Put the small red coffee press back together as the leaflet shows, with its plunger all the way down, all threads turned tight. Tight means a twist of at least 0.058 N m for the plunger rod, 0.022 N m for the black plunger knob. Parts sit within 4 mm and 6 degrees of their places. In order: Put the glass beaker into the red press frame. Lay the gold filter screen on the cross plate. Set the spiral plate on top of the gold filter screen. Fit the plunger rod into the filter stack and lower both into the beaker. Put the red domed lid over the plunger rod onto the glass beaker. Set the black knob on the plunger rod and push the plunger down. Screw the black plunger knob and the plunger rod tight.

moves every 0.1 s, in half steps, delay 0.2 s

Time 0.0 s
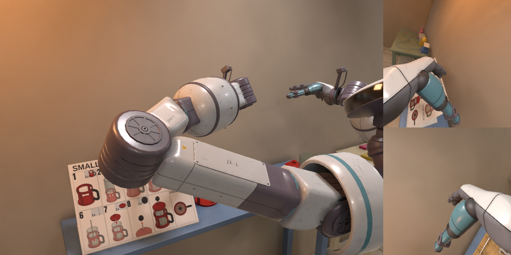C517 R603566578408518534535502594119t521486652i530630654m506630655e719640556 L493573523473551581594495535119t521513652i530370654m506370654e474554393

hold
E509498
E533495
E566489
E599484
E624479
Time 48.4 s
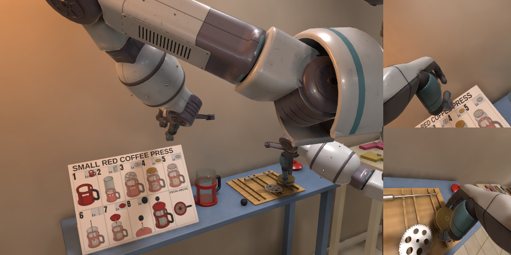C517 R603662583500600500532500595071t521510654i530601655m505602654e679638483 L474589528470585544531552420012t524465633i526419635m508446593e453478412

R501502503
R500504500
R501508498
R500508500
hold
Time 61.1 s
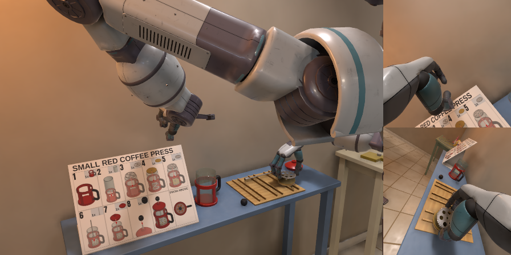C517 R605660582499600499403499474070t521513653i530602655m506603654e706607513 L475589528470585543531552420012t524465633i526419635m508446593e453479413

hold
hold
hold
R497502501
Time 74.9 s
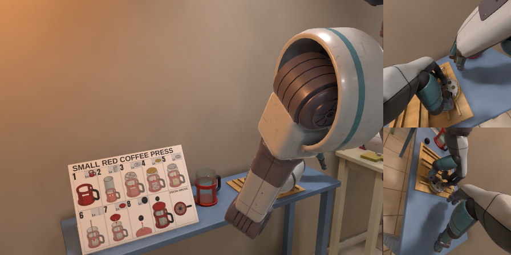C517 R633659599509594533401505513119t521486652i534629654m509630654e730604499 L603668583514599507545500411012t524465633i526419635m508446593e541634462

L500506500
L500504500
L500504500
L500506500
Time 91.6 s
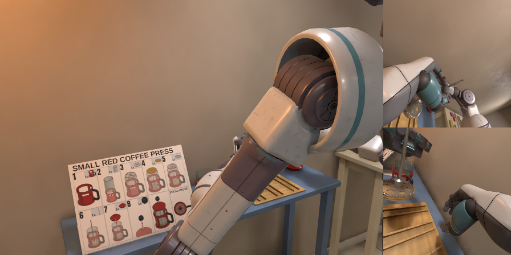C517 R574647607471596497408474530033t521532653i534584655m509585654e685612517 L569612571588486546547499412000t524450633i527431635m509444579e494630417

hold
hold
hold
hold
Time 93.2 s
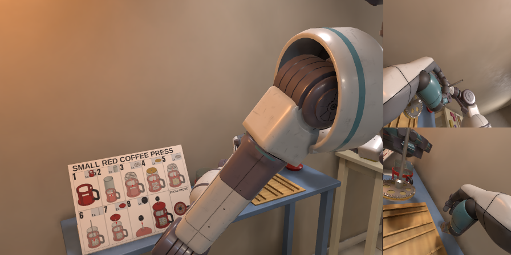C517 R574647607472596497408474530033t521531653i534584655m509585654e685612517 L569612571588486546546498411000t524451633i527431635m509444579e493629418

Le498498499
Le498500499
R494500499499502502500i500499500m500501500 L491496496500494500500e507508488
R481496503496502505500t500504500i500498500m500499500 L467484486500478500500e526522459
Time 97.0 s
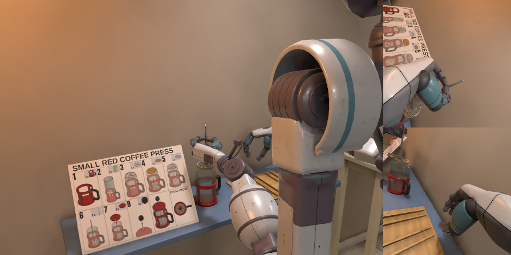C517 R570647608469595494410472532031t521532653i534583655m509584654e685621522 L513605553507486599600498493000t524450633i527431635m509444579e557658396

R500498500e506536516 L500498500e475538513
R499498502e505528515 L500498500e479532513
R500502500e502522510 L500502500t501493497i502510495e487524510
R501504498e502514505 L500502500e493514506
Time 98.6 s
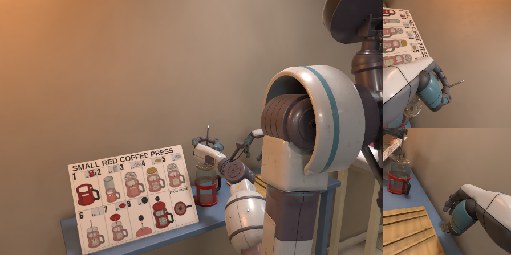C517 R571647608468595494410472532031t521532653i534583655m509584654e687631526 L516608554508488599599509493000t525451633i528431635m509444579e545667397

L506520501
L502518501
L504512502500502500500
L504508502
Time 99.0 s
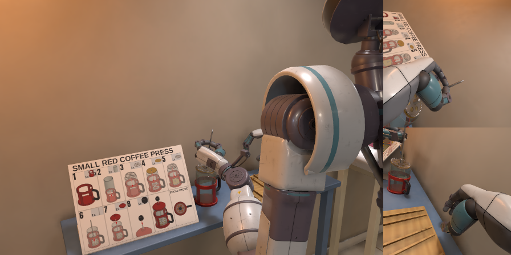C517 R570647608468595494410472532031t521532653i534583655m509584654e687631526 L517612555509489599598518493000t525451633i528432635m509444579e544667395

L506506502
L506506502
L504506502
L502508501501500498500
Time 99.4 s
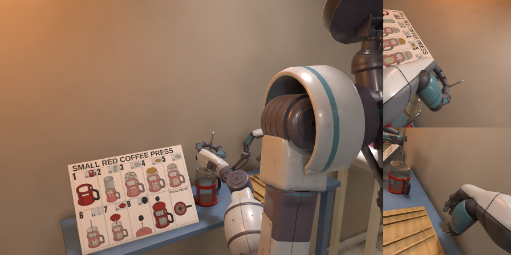C517 R570647608468595494410472532031t521532653i534583655m509584654e687631526 L518614556510489599598518492000t525451633i528432635m509444579e546667395

hold
hold
hold
L496504498502500496500
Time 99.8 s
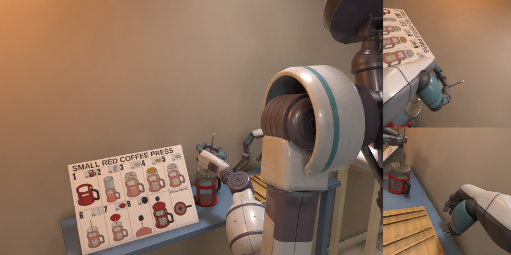C517 R571647608468595494410472532031t521532653i534583655m509584654e687631526 L519615556510489599598517492000t525451633i528432635m509444579e548667395

L491508496502500490500e510500498
L485512494504500484500e517500496
L482514492508498482500e523500497
L482520492509498480500
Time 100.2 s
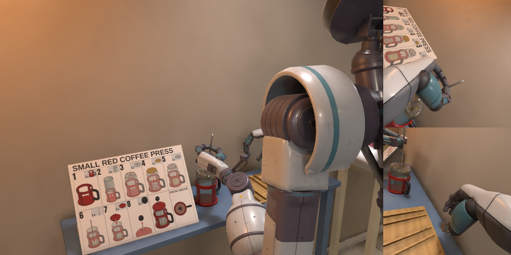C517 R571647608468595494410472532031t521532653i534583655m509584654e687631526 L517616555509486599599511492000t525451633i528432635m509444579e550667394

L483524493506500481500
L489530495504500486500
L492536499
L496538500
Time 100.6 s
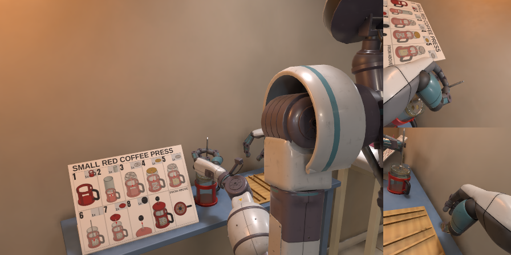C517 R571647607468595494410472532031t521532653i534583655m509584654e687631526 L513620553507480598600499493000t525451633i528432635m509444579e555667393

L497538501499500497500e528500495
L500532500e523500497
L500526500e520500498
L500518500e515500500
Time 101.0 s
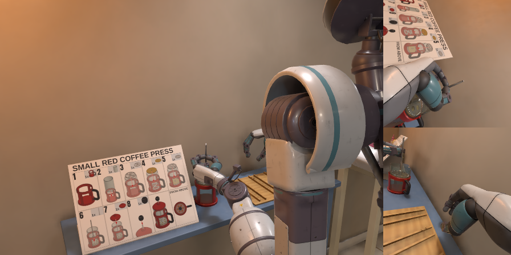C517 R571647607468595494410472532031t521532653i534583655m509584654e687631526 L513626553507480598600497493000t525451633i528432635m509444579e561667393

Le507498499
hold
hold
R517504507500502496500
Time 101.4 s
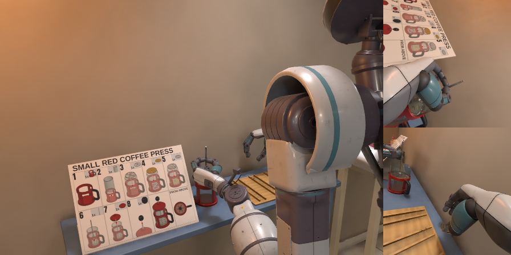C517 R571646608468595494410472532031t521532653i534583655m509584654e687631526 L513628553507480598600497493000t525451633i528432635m509444579e562667393

R537504516501506494500 L499502502t501494497i501507495
R560502528500508489500 Lt500498499i500502498
R575504532499510487500 Lt500501500i500499500
R586502539500512485500
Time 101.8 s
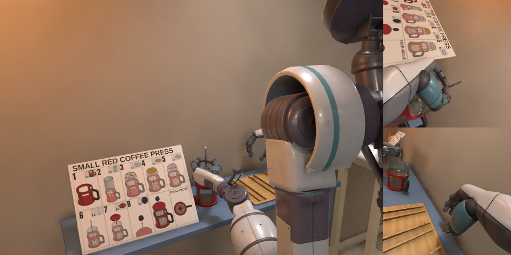C517 R578647610473596495410476535031t521532653i534583655m509584654e691629527 L513628553507480598600497493000t525451633i528431635m509444579e562667393

R588506538500514485500 Lt500502500i500499500
R590504538503514484500 Lt500502500i500498500
R590506538501514483500 Lt500505500i500496500m500501505
R590506538501512483500 Lt500507500i499493500m500500507
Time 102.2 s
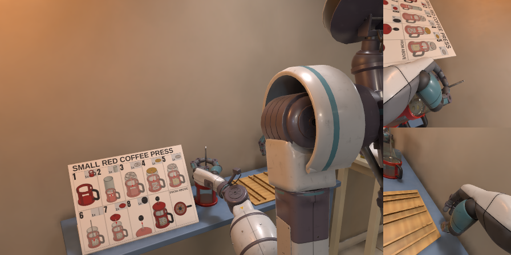C517 R597648619483599498411486544031t521532653i534583655m509584654e701624527 L513628554507480598600497493000t525453633i528430635m509444579e562667393

R589506540501512483500 L502500496t499509500i498492500m500500507
R584504538500512485500 L503496484m500500508e504498484
R575504532501512487500 L506494466m500501506e508494466
R559504525502510490500 L516496446497496501500m500501506e519486445
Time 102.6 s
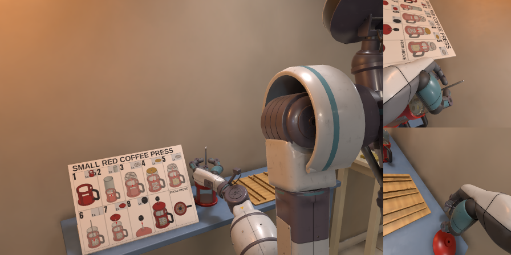C517 R616650627494600499415496552031t521532653i534583655m509584654e708619528 L513628552507480598600497493008t524461633i526422635m509445587e563667391

R539502516501506492500 L527498431494494504500e532478431
R518500508 L522502422487490505500e532474425
L507506423480486507500e521474424
R500500500 L484508435476484510500e499478441
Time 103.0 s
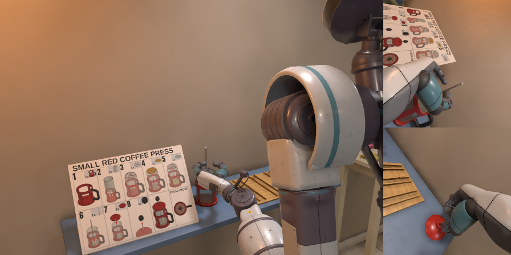C517 R625650631500600500417500556031t521532653i534583655m509584654e711617528 L517628539503486599600499497009t524463633i526421635m509446593e567663378

L464510448476482510500e457484453
L450512455475480509500e413486459
L449512457474482511500e389484464
L452512460475482509500e401484471
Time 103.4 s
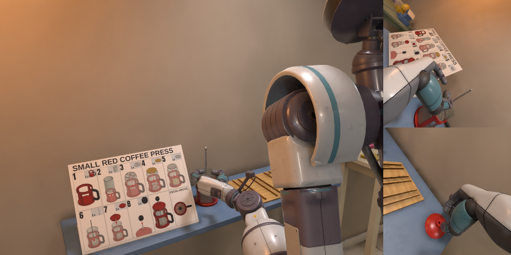C517 R626650631500600500417500556031t521532653i534583655m509584654e711617528 L511631526490503599599506510009t524463633i526421635m509446593e559659366

L457510464477484508500e442488482
L467506475482488506500e478494491
L479504482488492503500e493498495
L489502491495494502500e498500499
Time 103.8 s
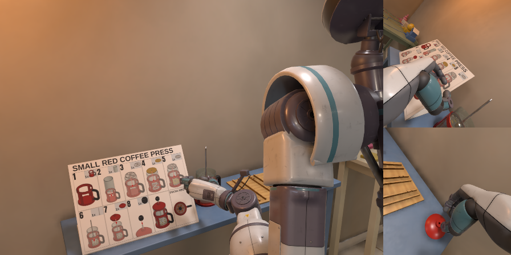C517 R625650631500600500417500556031t521532653i534583655m509584654e711617528 L501633518479518596597514519009t524463633i526421635m509446593e546656361

Le502500501
hold
hold
R501518498
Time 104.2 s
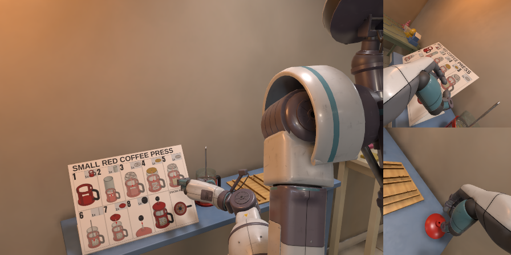C517 R625650631500600500417500556031t521532653i534583655m509584654e711617528 L499634517476520595597515521009t524463633i526421635m509446593e545656361

R503534499
R503548499
R502552501
R501544498
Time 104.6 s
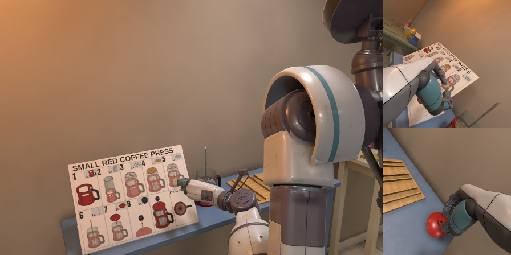C517 R626656631500600500417500556031t521532653i534583655m509584654e711619526 L499634517476520595597515521009t524463633i526421635m509446593e545656361

R500530500
R500514500
hold
hold
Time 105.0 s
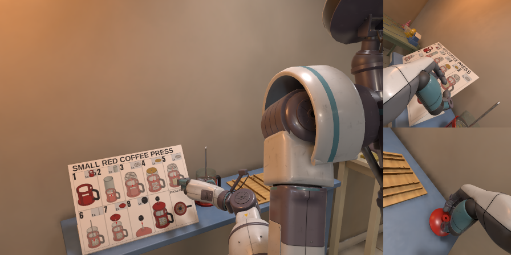C517 R626663631500600500417500556031t521532653i534583655m509584654e710621525 L499634517476520595597515521009t524463633i526421635m509446593e545656361

R500500500
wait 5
Rt500503500i500496500m500497500
Rt500505500i500494500m500495500
hold
R500500500t500505500i500494500m500495500
Rt500499500i500494500m500495500
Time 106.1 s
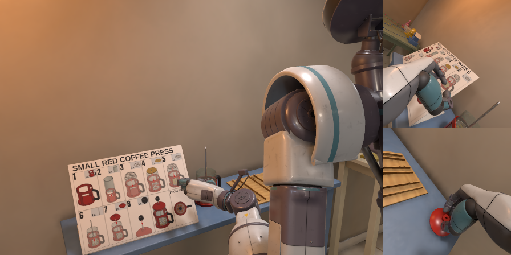C517 R626663631500600500417500556025t521535653i534579655m509581654e710621525 L499634517476520595597515521009t524463633i526421635m509446593e546656361

Rt500499500i500494500m500495500
Ri500494500m500494500
Ri500494500m500494500
Ri500493499m500494499
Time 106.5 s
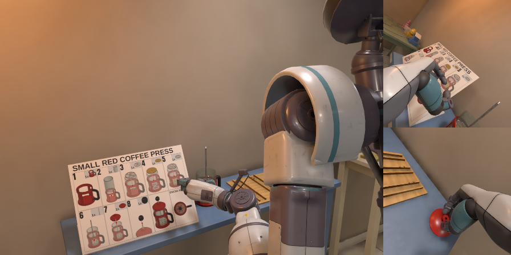C517 R626662631500600500417500556022t521533654i534573655m509577655e710621525 L499634517476520595597515521009t524463633i526421635m509446593e546656361

Ri500493499m500494499
Rm500494500
hold
R500504500m500495500
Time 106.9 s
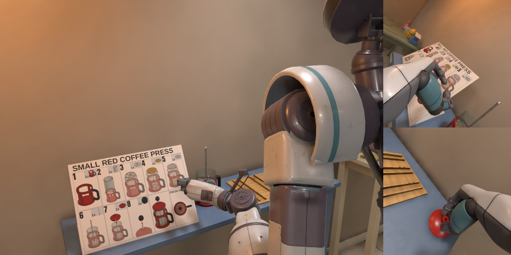C517 R626662631500600500417499556017t521531654i535568656m509570654e710621525 L499634517476520595597515521009t524463633i526421635m509446593e546656361

Rt501511498i498495498m500499498
Rt502517496i498493497m500498497
Rt502521495i497491497m499496497
Rt502518496
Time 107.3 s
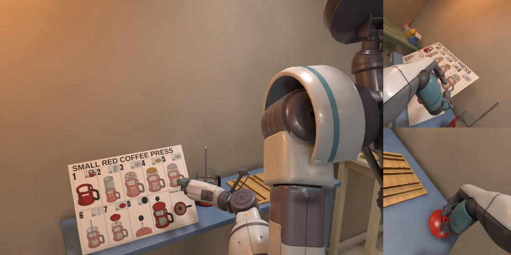C517 R626662631500600500417500556014t521532654i534566655m509567654e710621525 L500634517476520595597515521009t524463633i526421635m509446593e546656361

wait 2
Ri498491496
hold
R500500500
R500500500
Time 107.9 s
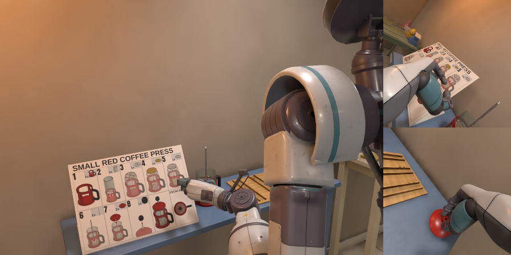C517 R626662631500600500417500556012t520534654i534566655m508567654e710621525 L499634517476520595597515521009t524463633i526421635m509446593e545656361

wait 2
Rt502510498i498494498m500497499
Rt500502500i500499500m500499500
Rt500499500i500501500m500501500
hold
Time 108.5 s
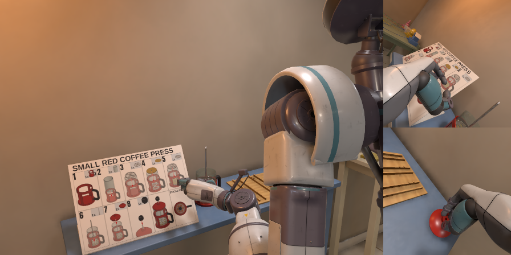C517 R626662631500600500417500556013t520534654i535567655m508567654e710621525 L499634517476520595597515521009t524463633i526421635m509446593e545656361

Rt500500499i500501500m500501500
Rt500499500i500501500m500502500
Rt500496500i500504500m500505500
Rt501495500i501514501m500513500
Rt502498499i499515499
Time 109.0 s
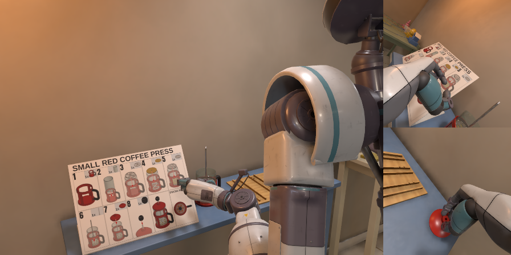C517 R626662631500600500417500556018t519531654i535569655m508570654e710621525 L499634517476520595597515521009t524463633i526421635m509446593e545656361

Rt502501499i499509499m501507500
Rt501503500
Rt500504500
Rt500504500i500499500
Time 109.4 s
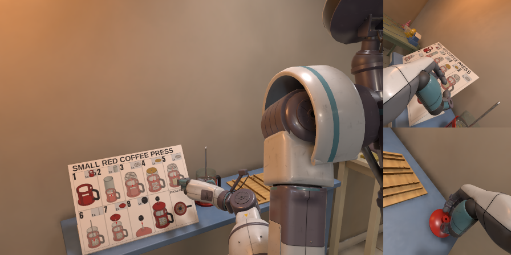C517 R626662631500600500417500556031t521530653i534581654m509581654e710621525 L499634517476520595597515521009t524463633i526421635m509446593e545656361

Rt500504500
hold
hold
R500502500
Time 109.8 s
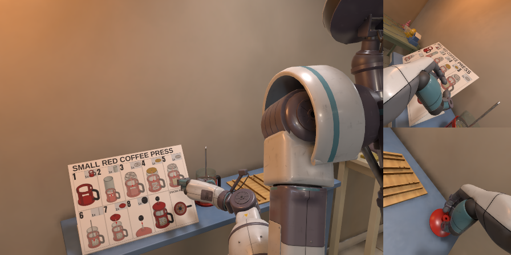C517 R626662631500600500417500556026t521534653i534581654m509581654e710621525 L499634517476520595597515521009t524463633i526421635m509446593e545656361

R500508500
R500512500t500502500i500498500m500498500
Rt500504500i500496500m500496501
Ri500496500
Rt500501500i500496500m500496500
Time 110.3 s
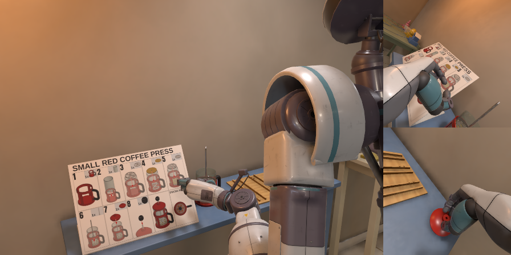C517 R626663631500600500417500556025t521535653i534580654m509580654e710621525 L499634517476520595597515521009t524463633i526421635m509446593e546656361

Ri500496500m500494500
Ri500496500
Ri500495500m500495500
Ri499495500m500495500
